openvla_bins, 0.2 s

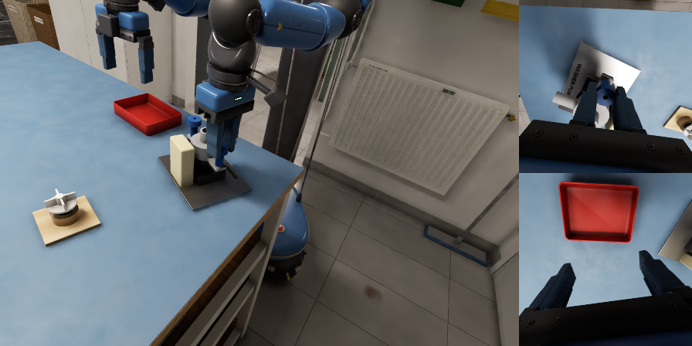R -294 -231 651, -17 78 61, 90 38 -23, 94. L -72 -49 546, -17 78 61, -63 39 -67, 26. Base. Camera 418, 17 -78 -61

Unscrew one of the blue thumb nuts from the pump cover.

128 128 128 128 128 128 255 128 128 128 144 58 73 44 128 128 128
